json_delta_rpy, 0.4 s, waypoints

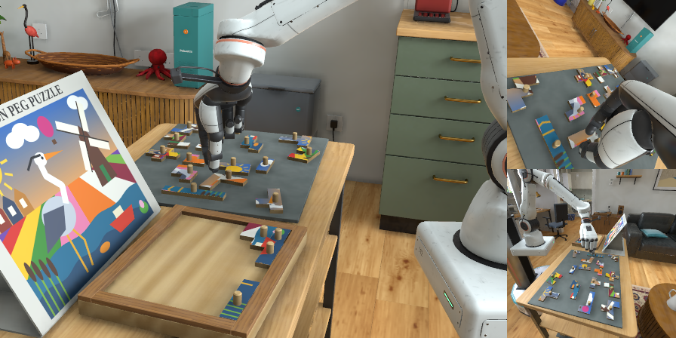R 578 -251 834, -1 1 -100, 25 -97 -2, 4, tips 21 48 177, 22 85 178, 8 62 105, -14 57 93, -30 55 85. Base. Camera 555 983 1301, -5 -93 -37, -100 4 3

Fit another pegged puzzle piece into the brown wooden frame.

{"arm": {"position": {"x": 44.2, "y": -136.1, "z": -1.7}, "rotation": {"roll": -0.9, "pitch": -0.7, "yaw": 0.2}, "thumb": {"thumb_x": 0.0, "thumb_y": -0.3, "thumb_z": 0.0}, "index": {"index_x": -0.8, "index_y": 0.1, "index_z": 0.2}, "middle": {"middle_x": -0.1, "middle_y": 0.0, "middle_z": -0.5}, "ring": {"ring_x": -0.1, "ring_y": 0.3, "ring_z": -0.4}, "little": {"little_x": -0.2, "little_y": 0.0, "little_z": -0.5}}}
